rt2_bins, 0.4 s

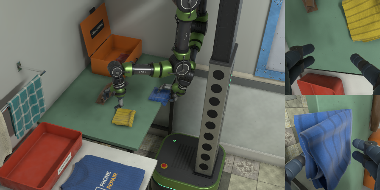R 204 58 11, 80 0 -60, 60 0 80, 67, tips 0 -42 145, 12 42 147, -12 42 147. L 403 401 157, 44 -16 -88, -83 30 -47, 62, tips 0 40 146, 12 -39 147, -12 -39 147. Base. Camera -290 1824 1401, 27 -75 -60, -94 -34 1

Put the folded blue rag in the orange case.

0 122 128 132 128 128 128 143 128 128 129 128 129 128 128 129 128 128 128 128 128 128 128 130 128 128 128 128 128 128 128 128 128 128 128 128
